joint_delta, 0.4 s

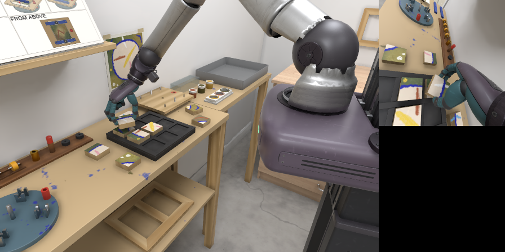R joints 33 64 11 76 43 36 -109, 617 -154 940, 0 -4 -100, 71 70 -3, 51, tips 14 13 125, 24 79 126, 6 79 125, -10 43 56, -22 42 51. Torso joints 847. Base. Camera 153 585 1385, 25 -84 -49, -95 -30 2

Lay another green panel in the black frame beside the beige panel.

R527576468321361738362485t501519498i499491499m501491498r500499500l500500500 B500500500
